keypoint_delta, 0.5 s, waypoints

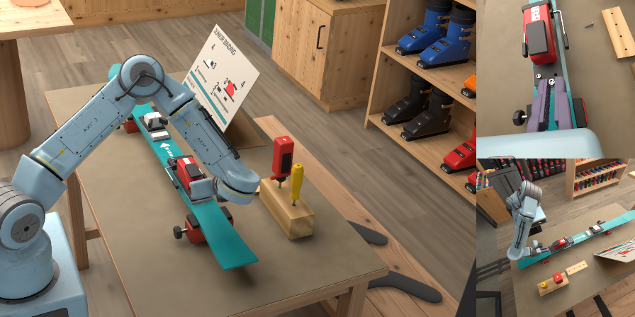R -23 936 1308, -34 56 76, 91 -1 42, 8. Base. Camera 1069, 3 55 84, 100 -5 0

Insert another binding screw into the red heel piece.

R491512516507501503493501497 B500500500
